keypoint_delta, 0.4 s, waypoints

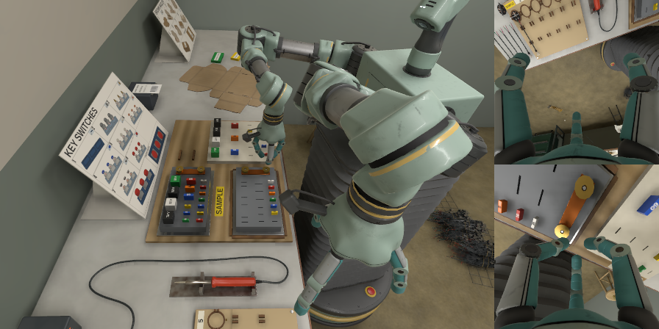R 94 666 724, 0 100 0, -2 0 100, 27, tips 0 -22 146, 18 11 146, -19 11 147. L 148 401 202, 0 100 0, -21 0 98, 142, tips 0 82 147, 71 -41 147, -71 -41 147. Base. Camera 754, 3 70 72, 100 -4 0

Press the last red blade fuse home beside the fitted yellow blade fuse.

R495525571500501496501500505t500501500i500499499m500500500 L500500500500501499500500499 B500501500
